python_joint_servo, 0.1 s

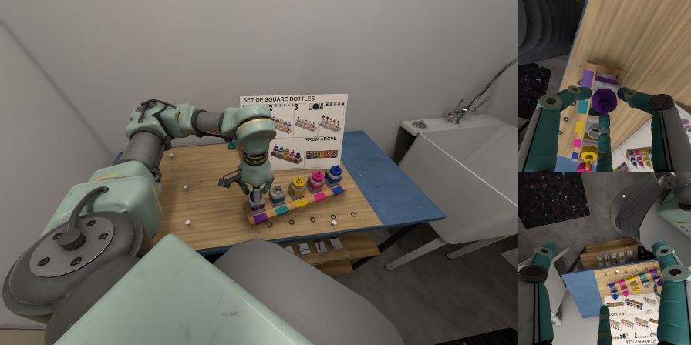R joints -6 138 49 116 -69 115 105, 269 -233 438, 0 0 -100, 0 100 0, 142, tips 0 -82 147, 71 41 147, -71 41 147. L joints 80 52 -75 136 -132 124 137, 348 219 124, -1 0 -100, -12 99 0, 44, tips 0 30 146, 26 -15 146, -25 -15 147. Torso joints 344. Base. Head 32 47. Camera 92 43 559, 57 37 -73, 54 -84 0
right.servo_j([-0.103, 2.404, 0.863, 2.030, -1.207, 2.008, 1.841])
right.gripper.move(0.142)
right.move_thumb(0.000, -0.082, 0.147)
right.move_index(0.071, 0.041, 0.147)
right.move_middle(-0.071, 0.041, 0.147)
left.servo_j([1.403, 0.908, -1.304, 2.377, -2.296, 2.162, 2.397])
left.gripper.move(0.044)
left.move_thumb(0.000, 0.030, 0.146)
left.move_index(0.026, -0.015, 0.146)
left.move_middle(-0.025, -0.015, 0.147)
torso.move(0.344)
base.move(0.000, 0.000, 0.000)
head.move(0.565, 0.820)

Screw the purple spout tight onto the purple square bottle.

left.servo_j([1.398, 0.908, -1.297, 2.380, -2.302, 2.166, 2.429])
left.move_thumb(0.000, 0.029, 0.147)
